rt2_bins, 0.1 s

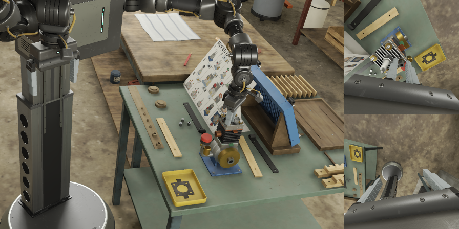R 477 -352 1391, 0 0 -100, 0 -100 0, 110. L 582 370 1047, 0 0 -100, 25 -97 0, 21. Base. Camera 1392 -956 2086, -52 63 -57, 69 71 15

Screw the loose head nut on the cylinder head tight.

0 128 128 128 128 128 128 0 128 128 128 128 128 128 255 128 128 128
